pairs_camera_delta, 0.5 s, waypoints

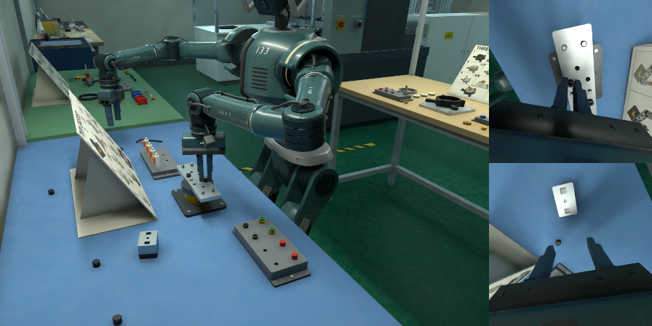R -480 -159 1420, -1 91 41, 9 -41 91, 58. L -106 36 1049, 0 91 41, -100 1 -3, 11. Base. Camera 556, 1 -91 -42

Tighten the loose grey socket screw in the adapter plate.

R: position x=+0 y=+0 z=+0 | L: position x=+0 y=+0 z=+0 rotation rx=-0.1 ry=+41.4 rz=+18.7 grip=-11 | base forward=+0 left=+0 turn_left=+0.0
